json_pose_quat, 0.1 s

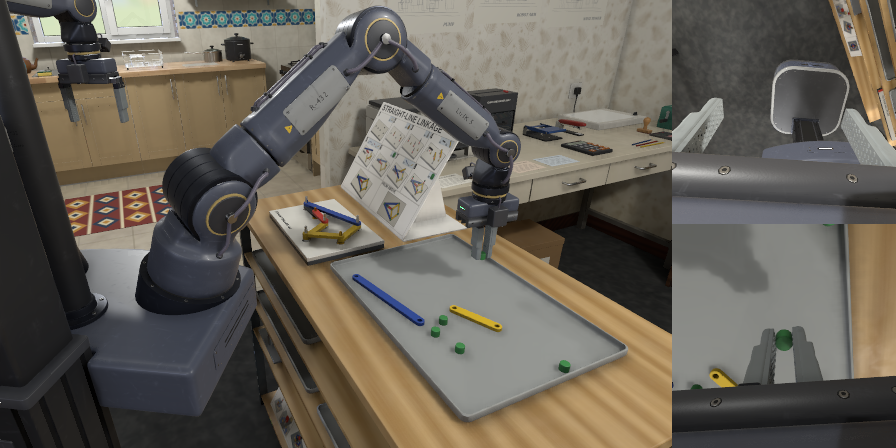R 324 -653 74, 0 0 -100, 43 -90 0, 15. L 402 191 327, 0 0 -100, 0 -100 0, 110. Base. Camera -544 -484 536, 89 14 -42, 14 -99 -2
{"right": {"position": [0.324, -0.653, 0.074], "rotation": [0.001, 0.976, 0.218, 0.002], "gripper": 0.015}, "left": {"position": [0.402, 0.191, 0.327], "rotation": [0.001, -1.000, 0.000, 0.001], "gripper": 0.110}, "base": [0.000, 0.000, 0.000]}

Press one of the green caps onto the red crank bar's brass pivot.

{"right": {"position": [0.349, -0.613, 0.093], "rotation": [0.001, 0.980, 0.201, 0.000], "gripper": 0.000}, "left": {"rotation": [0.000, -1.000, 0.000, 0.000]}}
